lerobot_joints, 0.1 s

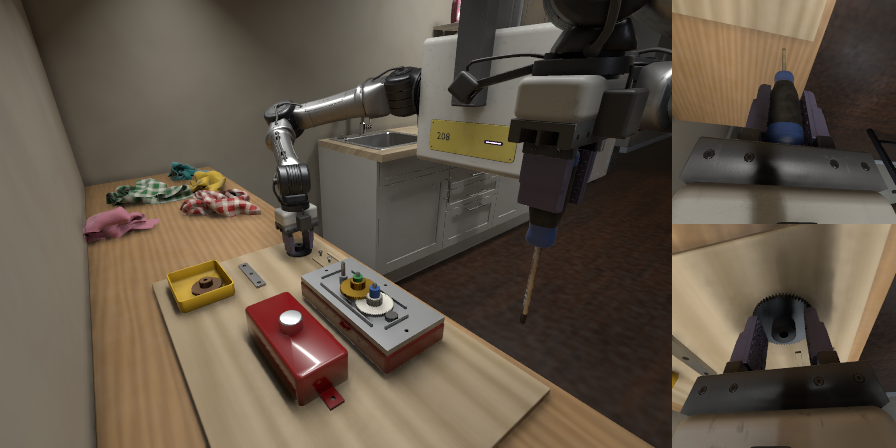R joints 70 59 -99 124 66 -74 -20, 382 -261 32, 0 0 -100, -100 3 0, 42. L joints 94 65 -75 123 102 -104 149, 407 303 317, 0 0 -100, -100 3 0, 29. Torso joints 383. Base. Camera 761 436 427, -53 -75 -40, -80 59 -3
{"right_j1.pos": 70.1, "right_j2.pos": 59.4, "right_j3.pos": -99.0, "right_j4.pos": 124.1, "right_j5.pos": 66.4, "right_j6.pos": -74.5, "right_j7.pos": -19.7, "right_grip.pos": 44, "left_j1.pos": 94.2, "left_j2.pos": 64.8, "left_j3.pos": -75.1, "left_j4.pos": 123.5, "left_j5.pos": 102.1, "left_j6.pos": -104.4, "left_j7.pos": 148.7, "left_grip.pos": 31, "t1.pos": 383.0, "forward.pos": 0.0, "left.pos": 0.0, "turn_left.pos": 0.0}

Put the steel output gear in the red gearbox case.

{"right_j1.pos": 70.1, "right_j2.pos": 59.4, "right_j3.pos": -98.9, "right_j4.pos": 124.1, "right_j5.pos": 66.4, "right_j6.pos": -74.5, "right_j7.pos": -19.6, "right_grip.pos": 2, "left_j1.pos": 94.2, "left_j2.pos": 64.8, "left_j3.pos": -75.1, "left_j4.pos": 123.4, "left_j5.pos": 102.1, "left_j6.pos": -104.5, "left_j7.pos": 148.7, "left_grip.pos": 0, "t1.pos": 383.0, "forward.pos": 0.0, "left.pos": -0.2, "turn_left.pos": 0.0}
